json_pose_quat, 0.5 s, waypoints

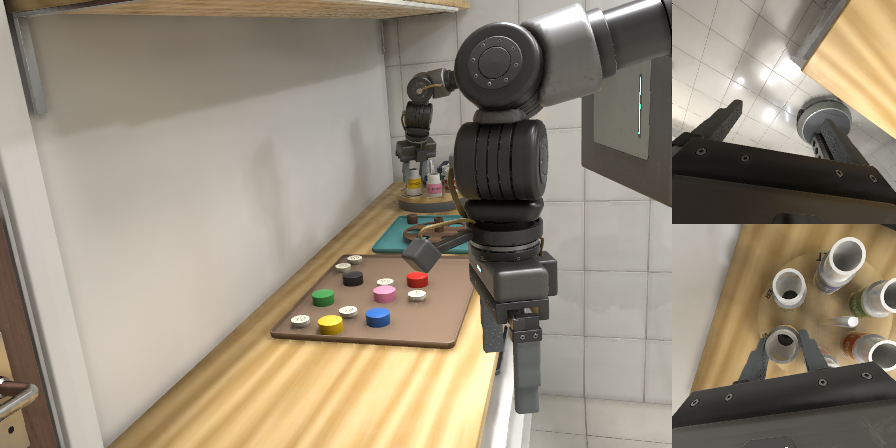R 398 -808 97, 9 -33 -94, -97 -26 0, 41. L 480 540 182, 0 0 -100, 0 -100 0, 110. Base. Camera 629 1113 504, 1 -96 -27, -99 2 -10
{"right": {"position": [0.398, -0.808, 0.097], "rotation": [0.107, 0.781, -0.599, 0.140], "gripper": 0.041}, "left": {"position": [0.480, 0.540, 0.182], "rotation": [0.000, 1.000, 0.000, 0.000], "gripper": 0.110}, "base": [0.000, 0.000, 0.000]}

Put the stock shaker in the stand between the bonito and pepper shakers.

{"right": {"position": [0.399, -0.808, 0.085], "gripper": 0.032}, "left": {"position": [0.480, 0.540, 0.181]}}
